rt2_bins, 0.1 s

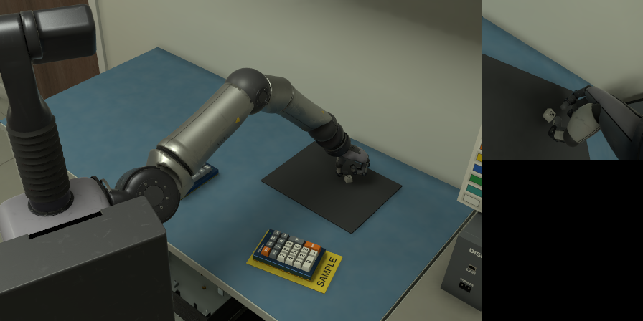R 188 -733 826, 0 0 -100, -30 -95 0, 8, tips 14 25 91, 15 55 92, 5 36 62, -8 34 55. Base. Camera -682 65 1787, 68 -38 -62, -48 -88 1

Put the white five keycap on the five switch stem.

0 129 128 125 128 128 128 227 128 128 128 128 128 128 128 128 128 128 128 128 128 128 128
